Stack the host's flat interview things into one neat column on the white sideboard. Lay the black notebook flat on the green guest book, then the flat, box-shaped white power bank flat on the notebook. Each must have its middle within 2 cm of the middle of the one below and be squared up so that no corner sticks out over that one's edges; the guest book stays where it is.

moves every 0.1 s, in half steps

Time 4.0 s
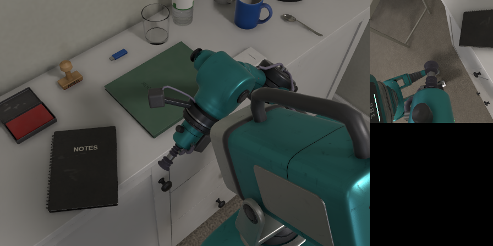C554 R491656340442570458455517588040e546672401

hold
R492504504502500500500
R482510511504500500500
R465516523508502500500
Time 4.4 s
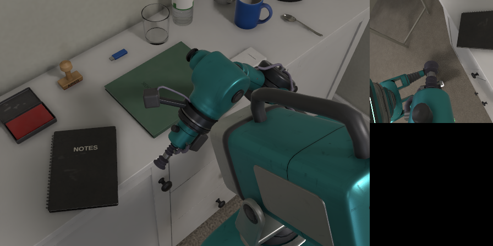C554 R488657342442571459456515588040e546672401

R449524532516506503500
R433530542522508505500
R420534549524508505500
R416536551526508505500
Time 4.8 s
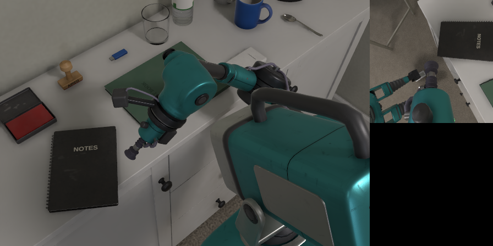C554 R472664352439575474460499592040e544672400

R414538553528508505500
R414540553530508505500
R416544553530510507500
R422548548530510507500
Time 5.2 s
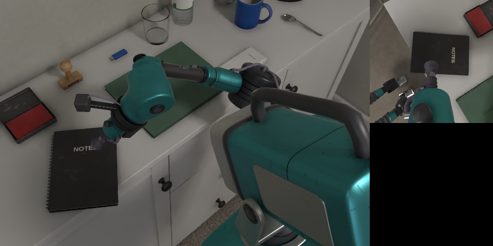C554 R456672362436576492465481592040e538670398

R435554542530510507500
R449554532530510507500
R467552521530508507500
R482544509524506507500
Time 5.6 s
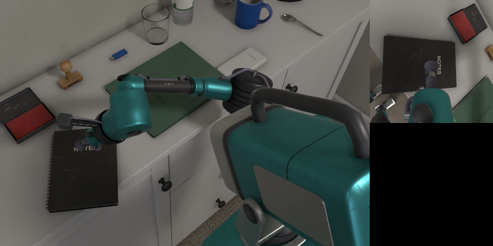C554 R445684369433573513472459587040e534672395

R492534504516506505500
R496522502508504502500
hold
hold
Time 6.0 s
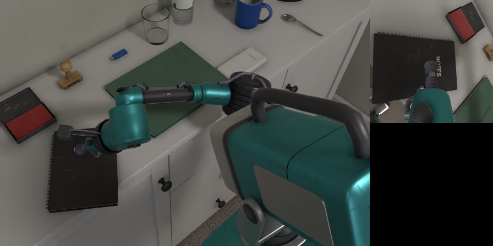C554 R443689370432570520476452584040e534674395

R500500500500500500460
R500504500498500492500
R498508500495500484500
R496510500493500476500
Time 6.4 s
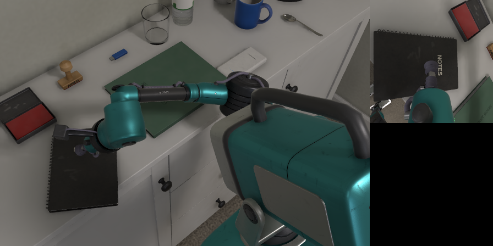C554 R443691370438576518472457586000e532673394

R498512500491500470500
R498516498491500468500
R498520500491500468500
R498522500491500468500
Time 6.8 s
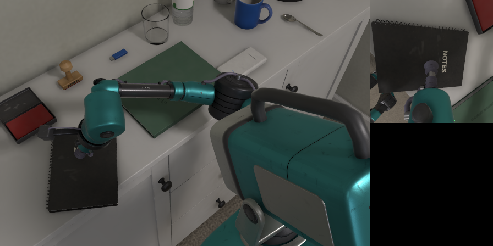C554 R442694370458590512463471588000e526670390

R498526500491500468500
R500528498491500468500
R500526498491500470500
R500524500491500470500
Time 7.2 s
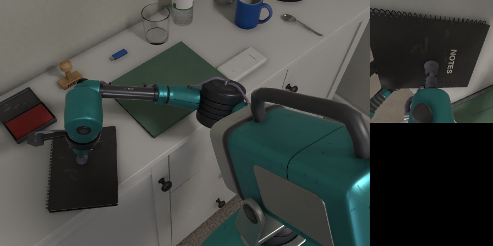C554 R442700370481598506458487590000e519668385

R500522500491500470500
R500520500493500474500
R500518500495500480500
R500516500496500488500
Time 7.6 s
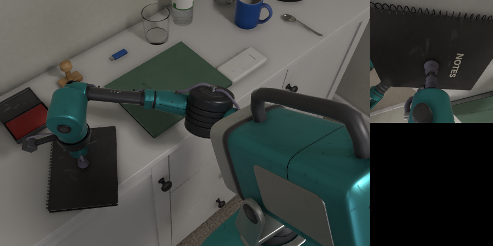C554 R442705370500600500457500590000e512666378

R500514500
R500508500
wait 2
R500494500
R500482502
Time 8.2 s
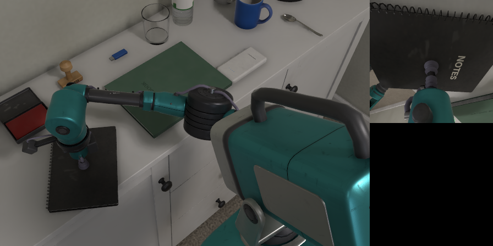C554 R442706370501600500457500590000e512666378

R502460504
R510446512500502502500
R523442531500508502500
R538444551500514500500
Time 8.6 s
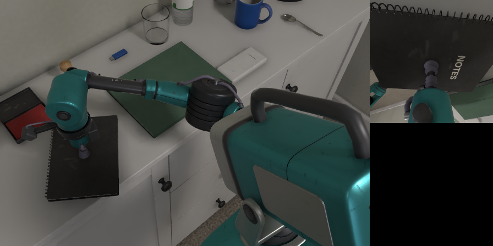C554 R445696373499600500459500591000e514662381

R550456566500522498500
R558468576500528500500e552484554
R559478580500532500500e560478554
R561484582500534500500e560484548
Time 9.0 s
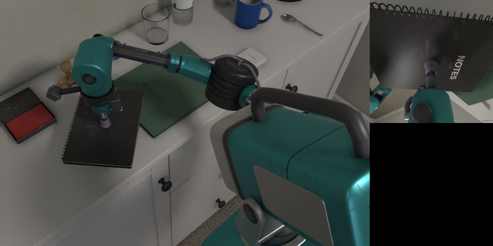C554 R457688389500600500478500598000e526658393

R561490582500534500500e561492542
R561494582500534500500
R561498582500536498500
R561500580500536498500
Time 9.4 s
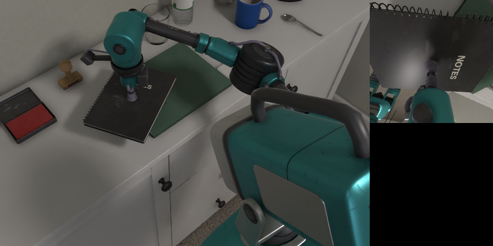C554 R471687407500600500505500600000e539657401

R561502580500536500500
R558506576500534500500
R550510568500534500500
R544512559500534500500
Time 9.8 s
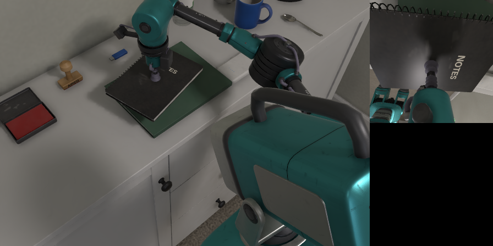C554 R483689424500600500532500595000e549657405

R537514547500530500500
R527518535502524500500
R515520523502516500500
R508520510500508500500
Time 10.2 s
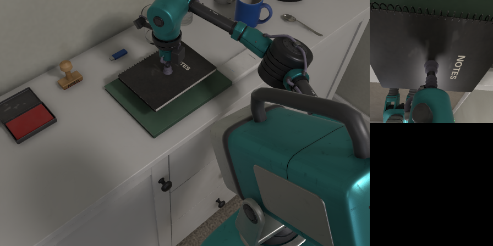C554 R490692432500600500548500588000e554659406

R504512502500504500500
hold
hold
hold
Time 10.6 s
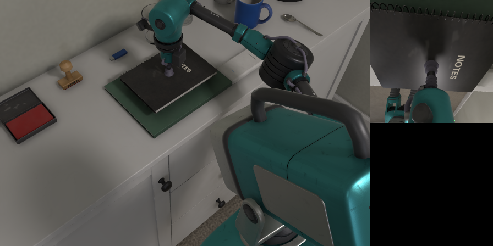C554 R490695432500600500550500586000e554660406

R498508500
R498520500
R500528500
R500528498500498500500
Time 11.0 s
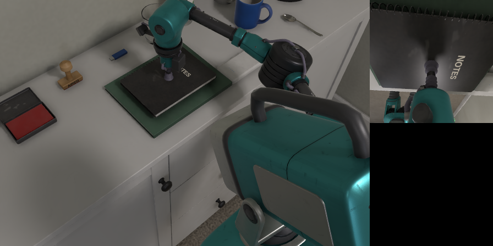C554 R490700432500600500550500586000e554662405

R500522498
R500514500
hold
hold
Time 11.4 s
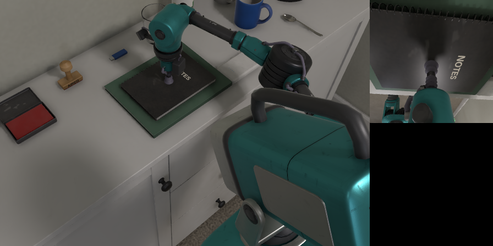C554 R490702432500600500550500587000e554663405

R500502500500500500530
R500496500
R502484500502498502500
R502466502506496504500
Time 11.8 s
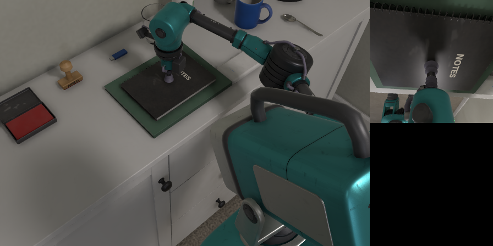C554 R490701432499600501549500587040e555663405

R512448504512492508500
R524436509516486511500
R553440520520484511500
R577450530524482509500
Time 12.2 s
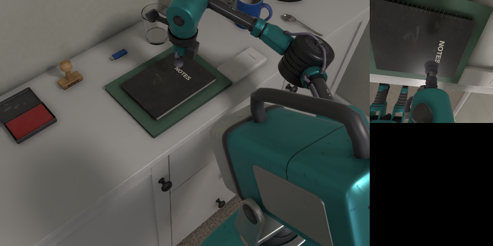C554 R499687435491599514540491591040e565658407

R593466537524482507500
R599482539526482503500
R601494539528482499500
R601502539528482497500
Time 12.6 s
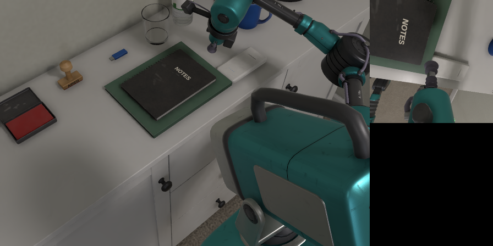C554 R520684444486593533527472592040e588657406

R593508535526484495500
R583512533526486493500
R567518526524486491500
R553522520518488491500
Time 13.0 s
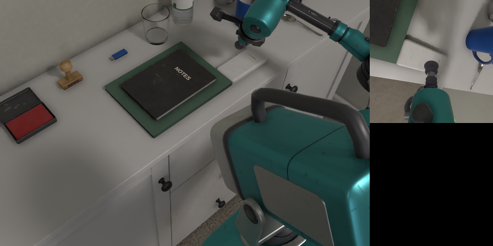C554 R538687450486587548515454587040e606656399

R534522513510492492500
R518520509502496496500
R508514502500498498500
hold
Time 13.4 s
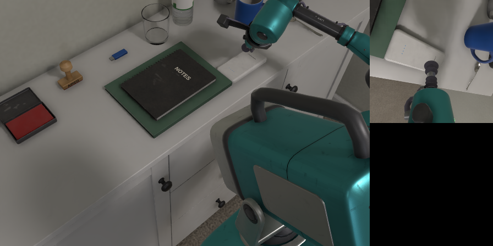C554 R541690451487585550510451586040e610656397

R500500500
hold
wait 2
R498504500490500498460
R498510502480500495500
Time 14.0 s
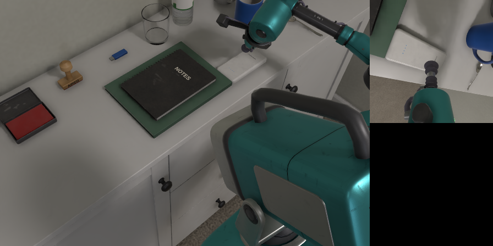C554 R541691451488588546510455589040e609656397

R498516504474500493500
R498520502470500491500
R498526500468500491500
R500530500468500493500
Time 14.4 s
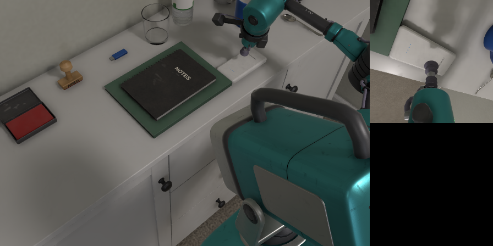C554 R541696452494597525508476597000e602658401

R500532500470500493500
R500530500470500491500
R500528500472500493500
R500526500478500495500
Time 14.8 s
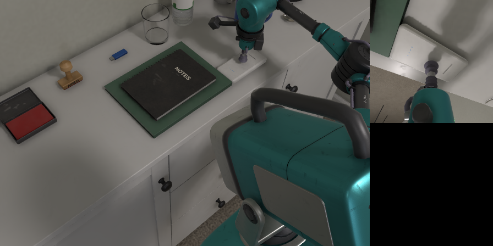C554 R541702452499600503507497600000e594660404

R500522500488500498500
R500516500
R500510500
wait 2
R500494500
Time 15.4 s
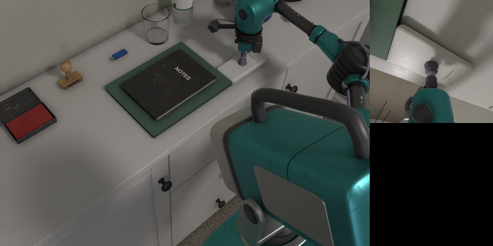C554 R541705452499600500507500600000e592662404

R500480500
R496460500
R488446496
R468438487
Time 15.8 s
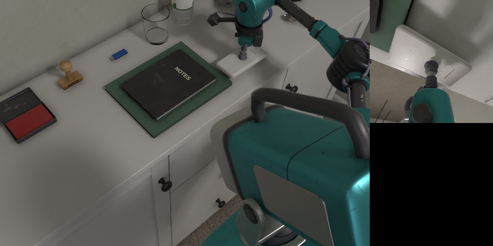C554 R540698452499600500507500600000e591659405

R447436478500500498500
R427448472
R413462465
R407476463
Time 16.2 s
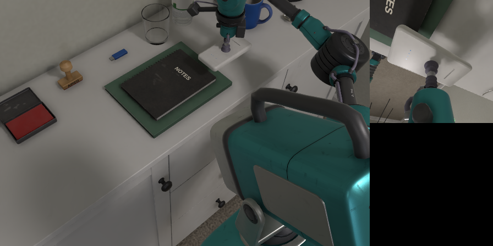C554 R527687447500600500507500600000e581656407

R405482463
R407490463
R411496463
R419504467
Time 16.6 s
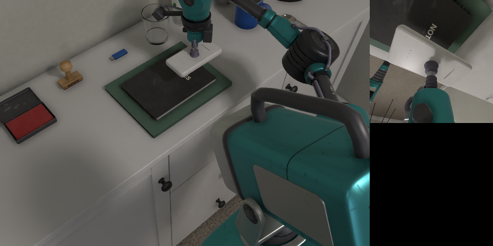C554 R504684438500600500507500600000e565655408

R431508472
R445514478
R458518485500498502500
R476522491
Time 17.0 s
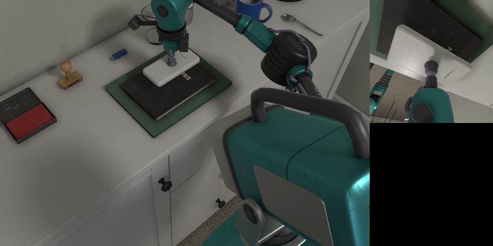C554 R491688433500600500507500600000e554656406

R490522496
R498514498
hold
hold
hold
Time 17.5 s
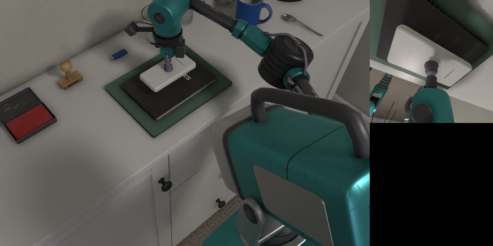C554 R490691432500600500506500600000e554658406

R500508500
R500520500
R502528500
R502530500500502500500
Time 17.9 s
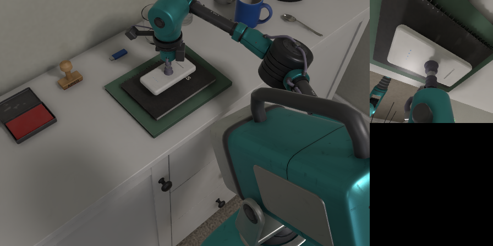C554 R490695432500600500506500600000e554660406

R500524498
R500514500
R500506500
hold
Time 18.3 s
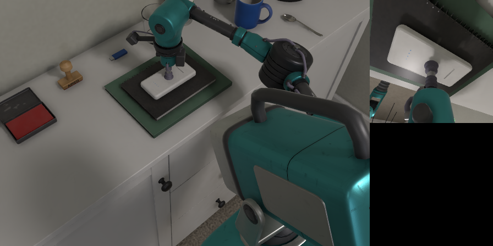C554 R490698432500600500507500600000e554661406

hold
R500502500500500500530
R500498500
R500486500502500500500
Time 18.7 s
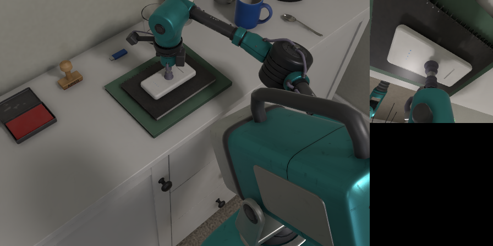C554 R490698432500600500507500600040e554661406

R500472500506500504500
R502456498514500510500
R504440496521500519500
R510426488525500523500e556474510
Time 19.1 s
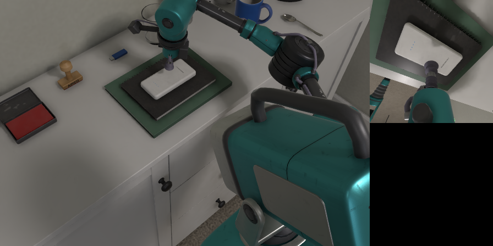C554 R491687431490599513508488599040e560658407

R519418479527500523500
R527422465529500523500
R535432455529500523500
R540444451527500523500
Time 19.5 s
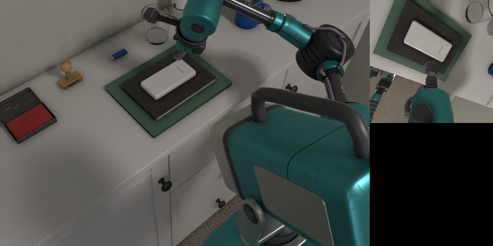C554 R497670423473590534512468594040e574653408

R540456453527500523500
R533470459527500523500
R529478465527500523500
R521486473521500517500
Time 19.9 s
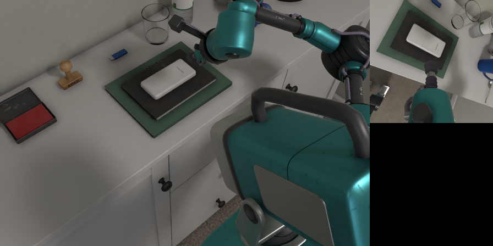C554 R504664414458575552519451585040e587652406

R515490480514498510500
R506494490506498506500
R502498498502500502500
R500500500
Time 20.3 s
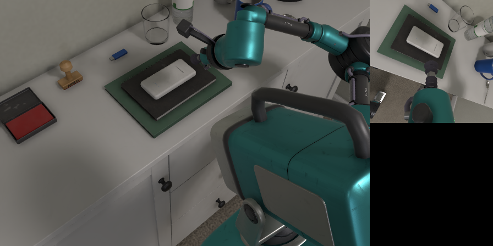C554 R506663413455570555521448583040e591652405

hold
hold
hold
hold
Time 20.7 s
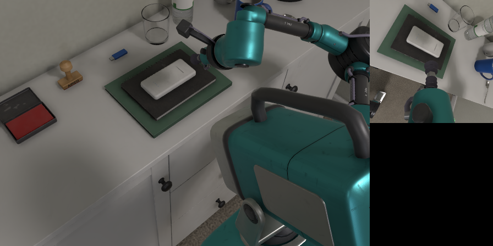C554 R506663413455571555520448583040e591652405

hold
hold
hold
hold
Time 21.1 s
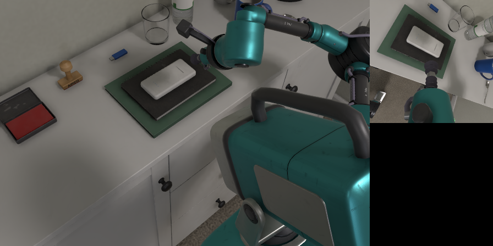C554 R506663413455571555520448583040e591652405

done
